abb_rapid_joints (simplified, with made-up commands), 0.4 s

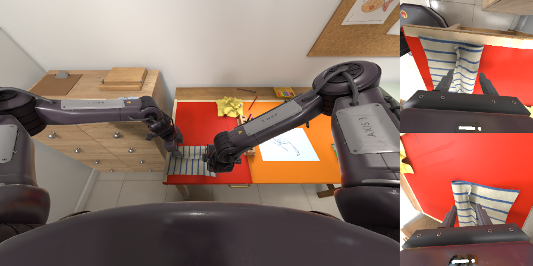R joints 95 19 -130 122 -47 -47 90, 401 -42 808, 52 15 -84, -85 0 -52, 45. L joints 89 40 -113 105 -53 0 64, 437 98 811, 0 -26 -97, 100 1 0, 62. Torso joints 711. Base. Head 0 56. Camera 127 1 1409, 56 0 -83, 0 -100 0
T_ROB_R: MoveAbsJ [95.0,19.0,-129.6,122.0,-46.9,-46.9,90.2], v10, fine, tool0;
T_ROB_R: g_MoveTo 45.1;
T_ROB_L: MoveAbsJ [89.2,40.0,-113.5,105.3,-53.3,-0.5,63.7], v10, fine, tool0;
T_ROB_L: g_MoveTo 62.0;
Set_torso [710.6];
Set_base [0.0,0.0,0.0];
Set_head [0.0,56.0];

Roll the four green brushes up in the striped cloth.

T_ROB_R: MoveAbsJ [96.2,25.5,-126.9,117.7,-41.4,-28.8,80.2], v80, fine, tool0;
T_ROB_R: g_MoveTo 77.6;
T_ROB_L: MoveAbsJ [88.5,40.3,-113.6,105.0,-52.3,-0.5,62.9], v10, fine, tool0;
T_ROB_L: g_MoveTo 78.0;
Set_torso [712.5];
Set_base [0.0,0.2,0.0];
Set_head [-0.1,56.0];
